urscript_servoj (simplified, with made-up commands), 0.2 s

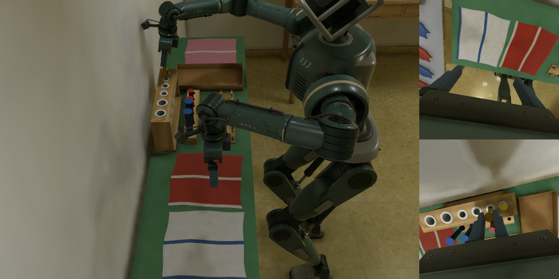R joints 93 36 -82 72 -97 90 -145, 606 -234 247, 21 1 -98, 1 -100 -1, 18. L joints -20 120 26 108 117 -85 28, 394 367 301, 0 0 -100, 0 -100 0, 110. Torso joints 347. Base. Camera 346 1184 1195, 5 -72 -69, -100 -3 -4
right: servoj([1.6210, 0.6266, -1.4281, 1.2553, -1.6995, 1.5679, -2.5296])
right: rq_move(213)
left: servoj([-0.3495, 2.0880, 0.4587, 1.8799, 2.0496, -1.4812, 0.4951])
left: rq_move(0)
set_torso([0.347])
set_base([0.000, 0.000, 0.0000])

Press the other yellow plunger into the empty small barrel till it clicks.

right: servoj([1.6109, 0.6291, -1.4312, 1.2601, -1.7042, 1.5571, -2.5272])
right: rq_move(230)
set_base([0.000, 0.000, -0.0001])
